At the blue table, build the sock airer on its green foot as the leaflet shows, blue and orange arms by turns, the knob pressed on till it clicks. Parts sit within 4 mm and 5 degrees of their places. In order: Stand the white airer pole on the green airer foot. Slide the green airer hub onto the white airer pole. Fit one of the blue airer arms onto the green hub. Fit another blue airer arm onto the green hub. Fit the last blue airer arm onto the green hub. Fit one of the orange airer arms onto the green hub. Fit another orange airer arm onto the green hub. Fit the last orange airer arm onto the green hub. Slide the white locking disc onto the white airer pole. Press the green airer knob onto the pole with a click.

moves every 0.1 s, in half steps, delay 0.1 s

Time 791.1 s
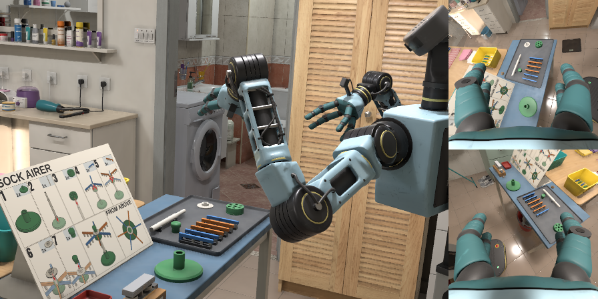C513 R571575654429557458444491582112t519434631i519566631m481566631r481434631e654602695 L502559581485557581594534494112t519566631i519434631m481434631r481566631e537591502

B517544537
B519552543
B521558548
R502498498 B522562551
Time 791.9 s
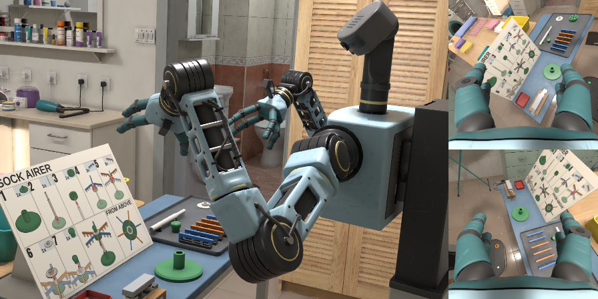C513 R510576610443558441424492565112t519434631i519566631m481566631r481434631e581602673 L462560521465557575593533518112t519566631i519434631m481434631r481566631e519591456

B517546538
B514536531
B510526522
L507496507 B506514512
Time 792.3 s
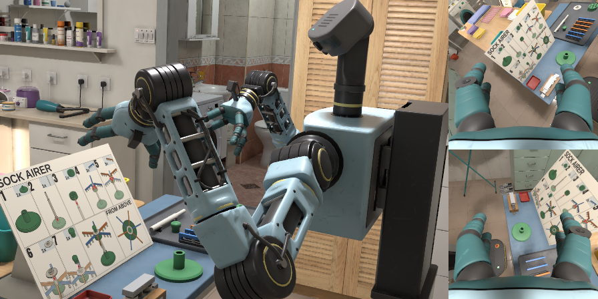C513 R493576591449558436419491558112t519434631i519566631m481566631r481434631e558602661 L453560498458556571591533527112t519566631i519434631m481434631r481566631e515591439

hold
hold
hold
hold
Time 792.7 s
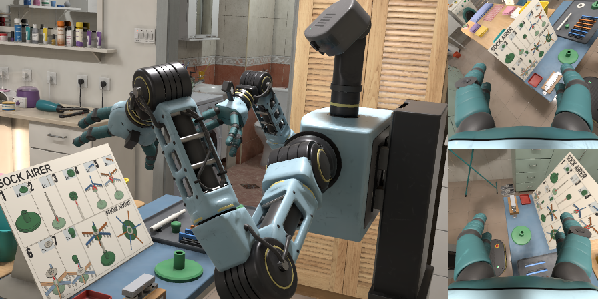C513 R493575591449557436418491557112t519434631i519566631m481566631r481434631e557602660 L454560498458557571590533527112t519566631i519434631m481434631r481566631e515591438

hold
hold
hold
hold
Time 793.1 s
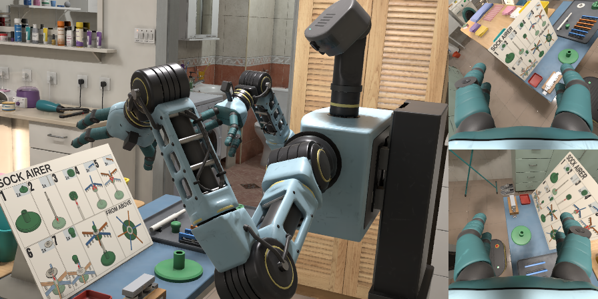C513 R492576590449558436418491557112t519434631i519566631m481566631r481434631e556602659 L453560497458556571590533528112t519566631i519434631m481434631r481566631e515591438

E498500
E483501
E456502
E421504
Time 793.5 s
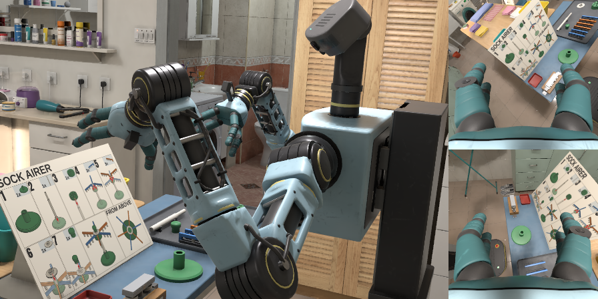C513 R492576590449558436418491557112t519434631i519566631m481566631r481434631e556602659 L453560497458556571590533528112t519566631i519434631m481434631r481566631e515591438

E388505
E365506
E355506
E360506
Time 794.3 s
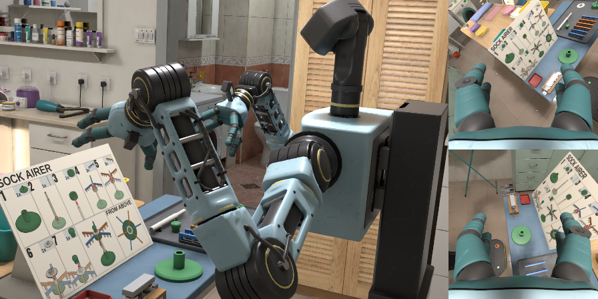C513 R492576590449558436418491557112t519434631i519566631m481566631r481434631e556602659 L453560497458556571590533528112t519566631i519434631m481434631r481566631e515591438

hold
hold
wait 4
R504496493494498498500
R507490480484494494500e498502499
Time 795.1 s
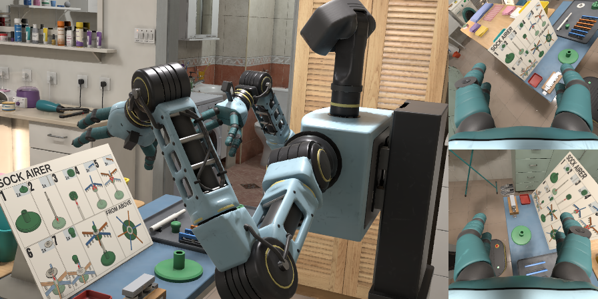C513 R492576590449558436418491557112t519434631i519566631m481566631r481434631e556602659 L453560497458556571590533528112t519566631i519434631m481434631r481566631e515591438

R511480459466490487500e498506496
R517464439446484481500e499512492
R523442426424480470500e499518486
R524416421403476457500e499524483
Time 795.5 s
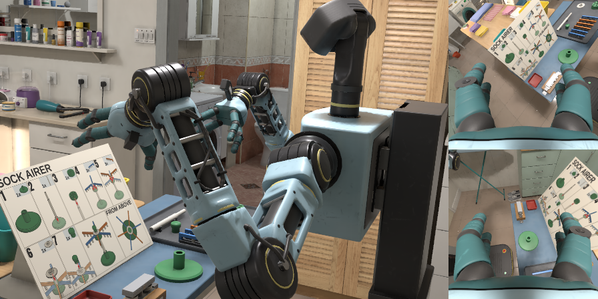C513 R493572583457548424415507553112t519434631i519566631m481566631r481434631e555603658 L453560497458557571590533528112t519566631i519434631m481434631r481566631e515591438

R518390432381476442500e498528480
R500366456361478426500e499532476
R471350494344480406500e500538472
R426352542331484384500e501540467
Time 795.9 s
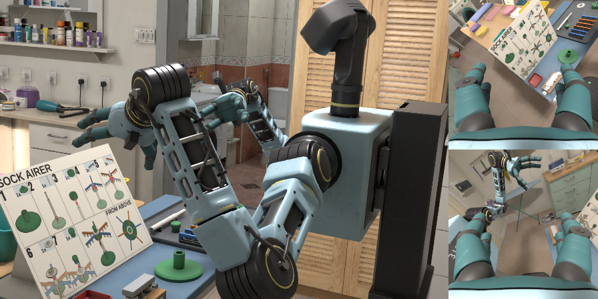C513 R496554572476503403421557522112t519434631i519566631m481566631r481434631e555606655 L453560497458557571590533528112t519566631i519434631m481434631r481566631e515591438

R373382592323486362500e502542463
R316446633319490343500e503544459
R271538655318492324500e505546457
R247646659320496307500
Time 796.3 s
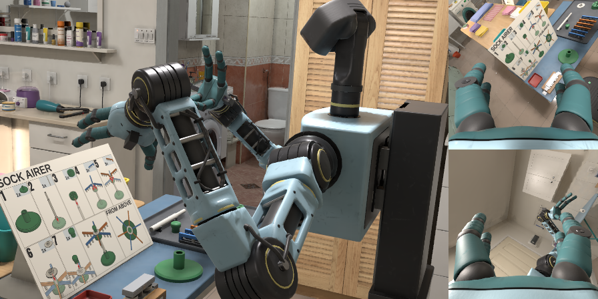C513 R477535585461442429478581446112t519434631i519566631m481566631r481434631e555612650 L453560497458556571590533528112t519566631i519434631m481434631r481566631e515591438

R255748655323498297500e505538463
R291818662323506294500e504522477
R350846679322518301500e501502498
R420834699320532313500e497482519
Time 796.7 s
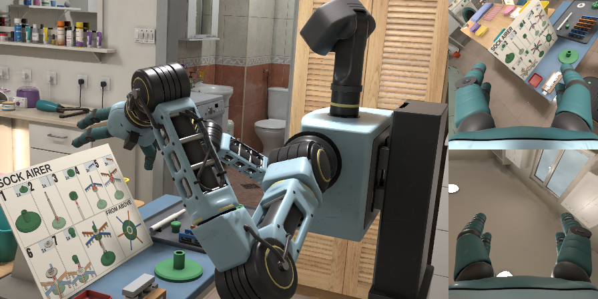C513 R438569611407471477526493404112t519434631i519566631m481566631r481434631e556616647 L453560497458557571590533528112t519566631i519434631m481434631r481566631e515591438

R489798697324546327500e496468533
R546744672330554342500e495460537
R588686631341558359500e495458537
R610628590355554374500e496456536
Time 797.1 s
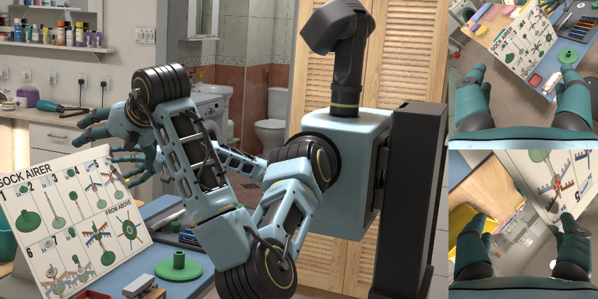C513 R434617641412547488463419454112t519434631i519566631m481567631r481434631e556611652 L453560497458556571590533528112t519566631i519434631m481434631r481566631e515591438

R616578558369548388500e496458533
R611534536387538405500e497462529
R600504521402530421500e496468523
R583486513422522437500e497472519
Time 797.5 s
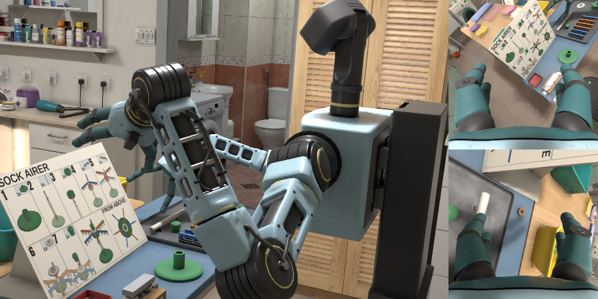C513 R452631650444573462418447521112t519434631i519566631m481566631r481434631e556606657 L453560497458556571590533528112t519566631i519434631m481434631r481566631e515592438

R565478507440514453500e496478515
R545480506459508468500
R526486503
hold
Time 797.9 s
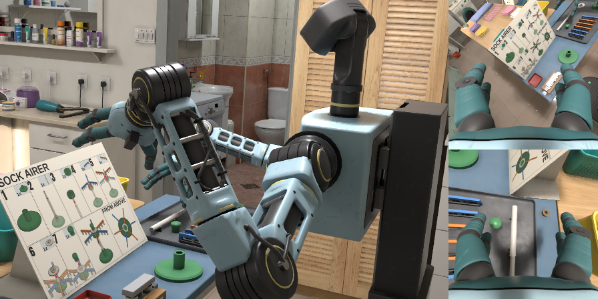C513 R462628650458570443411479540112t519434631i519566631m481566631r481434631e556603658 L453560497458557571590533528112t519566631i519434631m481434631r481566631e515592438

hold
R503500500498500499500
hold
hold
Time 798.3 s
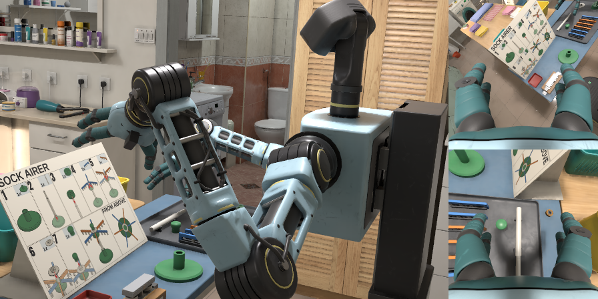C513 R462628650459570441411483541112t519434631i519566631m481566631r481434631e556603658 L453560497458557571590533528112t519566631i519434631m481434631r481566631e515592438

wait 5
R504498501
hold
hold
hold
R503504500t500506500i500494500m500494500r500506500
R501510498t500512500i500488500m500488500r500512500
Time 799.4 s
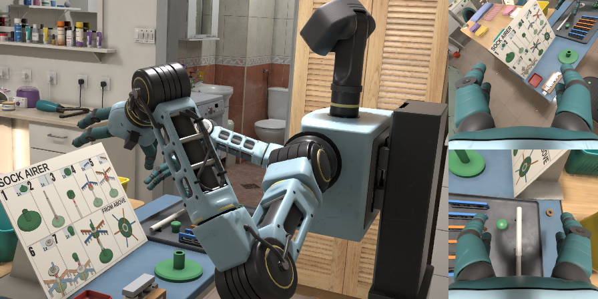C513 R463628651459570441410483541112t519435631i519565631m481565631r481435631e556603659 L453560497458557571590533528112t519566631i519434631m481434631r481566631e515592438

R501520498t500512500i500488500m500488500r500512500
R500532497t500511500i500489500m500489500r500511500
R501540496t500511500i500489500m500489500r500511500
R501544496t500511500i500489500m500489500r500511500
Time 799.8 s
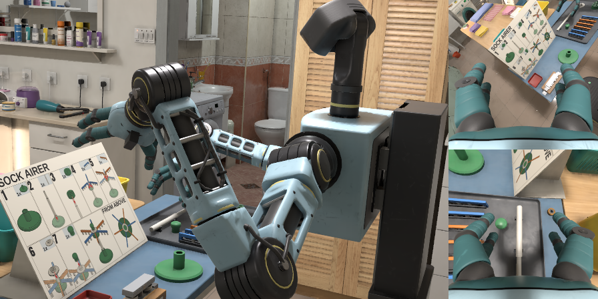C513 R462632650459570441410483541085t519450631i519551631m481551631r481449631e556605658 L453560497458557571590533528112t519566631i519434631m481434631r481566631e515592438

R501546496t500511500i500489500m500489500r500511500
R500548497t500511500i500489500m500489500r500511500
R500548497t500511500i500489500m500489500r500511500
R500548497t500512500i500489500m500489500r500511500
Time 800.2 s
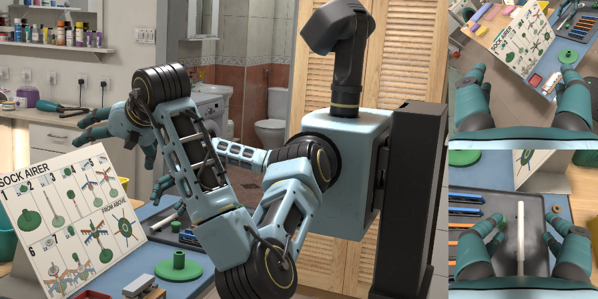C513 R462640650460569440410483541058t519464631i519538631m481539631r481462632e556607656 L453560497458557571590533528112t519566631i519434631m481434631r481566631e515592438

R500548497t500512500i500488500m500488500r500511500
R501546498t500506500i500488500m500488500r500512500
R503538500t500506500i500494500m500494500r500506500
R503528500i500494499m500494499r500506499
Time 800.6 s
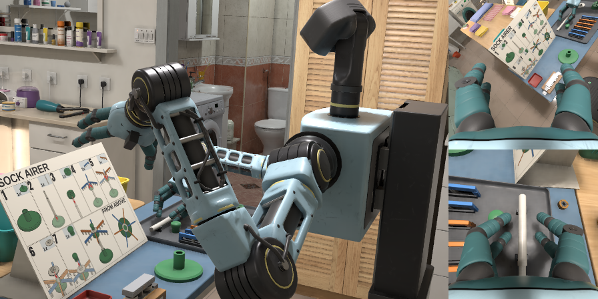C513 R462647649460569441410483541035t519475632i519526632m481526632r481474632e556608654 L453560497458557571590533528112t519566631i519434631m481434631r481566631e515592438

R503516500t500506498i500493498m500493498r500507498
Rt500510497i500485496m500485496r500514496
Rt500499500i500499500m500499500r500502500
Rt500497501
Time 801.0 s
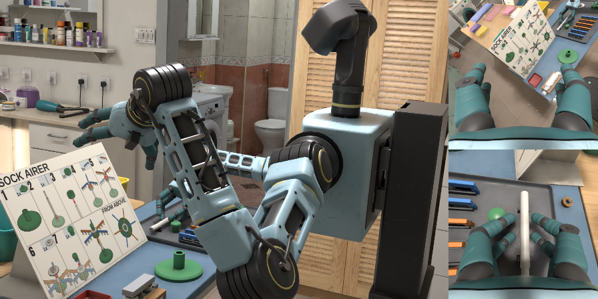C513 R462648649460570441410483541018t519483630i519517629m481517629r481483629e555609654 L453560497458556571590533528112t519566631i519434631m481434631r481566631e515591438

Rr500494503
Rr500493503
Rr500492503
Rr500491503
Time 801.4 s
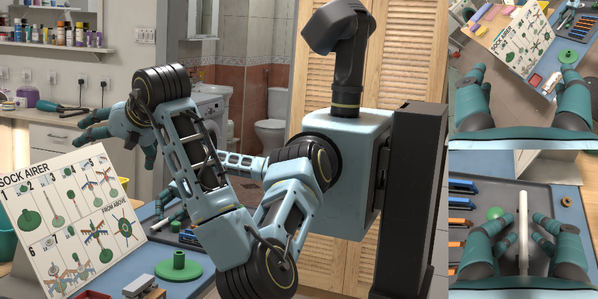C513 R462648649459570441411483541028t519478631i519522631m481522631r481482629e555609654 L453560497458556571590533528112t519566631i519434631m481434631r481566631e515591438

R502504501t500497500i500503500m500503500r500488503
R503498500r500486503
R503488500r500485503
R503472500r500484503
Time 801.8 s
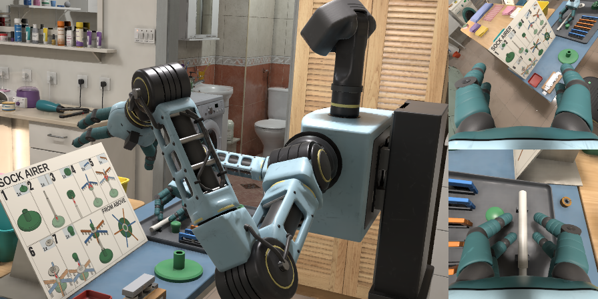C513 R462648649459570441410483541033t519475631i519525631m481525631r481477631e555608654 L453560497458557571590533528112t519566631i519434631m481434631r481566631e515591438

R503454500
R503440500502500501500r500497500
R503440500r500506499
R503450500r500508498
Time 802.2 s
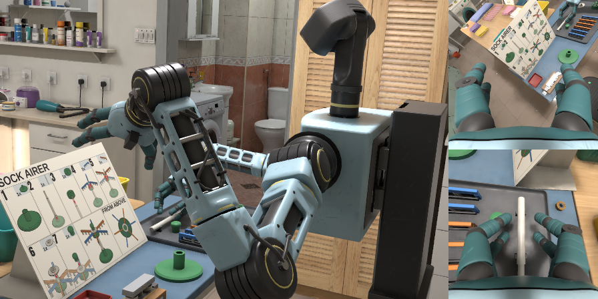C513 R462640649459570441411482541034t519475631i519525631m481525631r481468632e556607656 L453560497458557571590533528112t519566631i519434631m481434631r481566631e515592438

R503464500
hold
Rr500502500
hold
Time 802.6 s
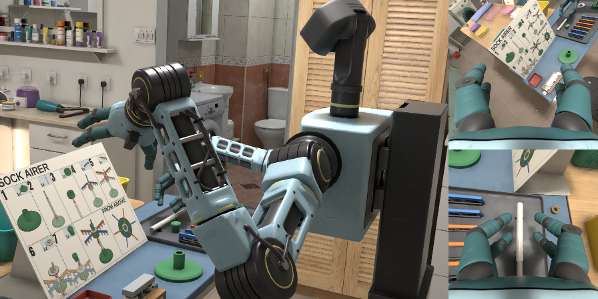C513 R462636649459570441411482541034t519475631i519525631m481525631r481474631e556606656 L453560497458557571590533528112t519566631i519434631m481434631r481566631e515592438

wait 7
R503508500t500502500i500497500m500497500r500503500
R503520500t500507498i500489497m500489497r500511497
R501538498t500503499i500496499m500496499r500505499
R500550500t500508498i500488497m500488497r500512497
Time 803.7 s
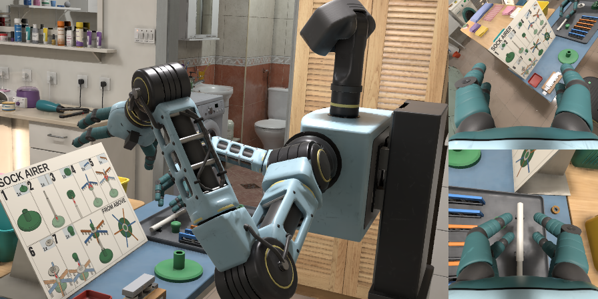C513 R462638649459570441411483541025t519479630i519520630m481520630r481480630e556607656 L453560497458557571590533528112t519566631i519434631m481434631r481566631e515592438

R500556500499500502500t500498502i500504502m500504502r500496502
R502554501
R503542500t500496501r500493502
R503530500t500498500
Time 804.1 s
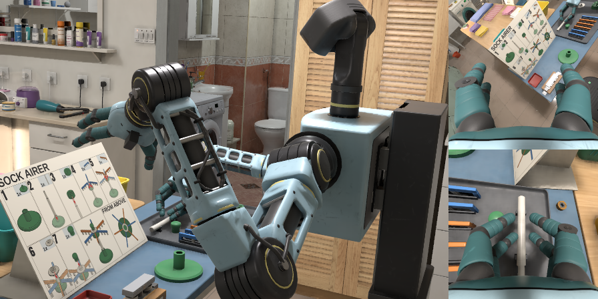C513 R462646649459569441410482541026t519479631i519520631m481520631r481480631e556609654 L453560497458557571590533528112t519566631i519434631m481434631r481566631e515592438

hold
hold
hold
Rr500497501
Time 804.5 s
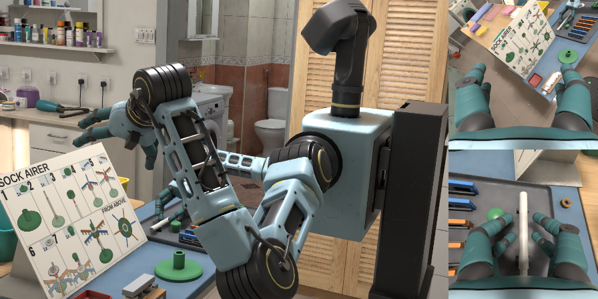C513 R462648649459569441411482541029t519477631i519522631m481522631r481480630e555609654 L454560497458556571590533528112t519566631i519434631m481434631r481566631e515591438

Rr500496501
Rr500496501
Rt500497500i500503500m500503500r500493501
R502502501r500492502
R502494501t500498500r500491502
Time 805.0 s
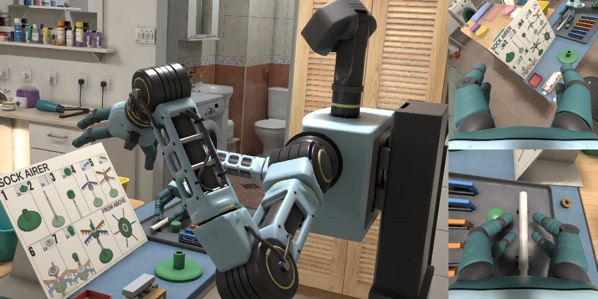C513 R462648649459569441411483541031t519476631i519524631m481524631r481479630e555609654 L453560497458556571590533528112t519566631i519434631m481434631r481566631e515591438

R503476503r500491502
R503460503r500490502
R503444503r500495501
R503440500r500502500
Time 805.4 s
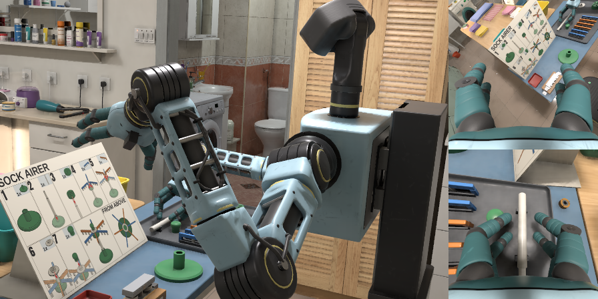C513 R462645649459570441411482541034t519475631i519525631m481525631r481471632e556608655 L453560497458557571590533527112t519566631i519434631m481434631r481566631e515592438

R503448500500500500500r500504499e500482513
R503462500r500504499
hold
Rr500502500
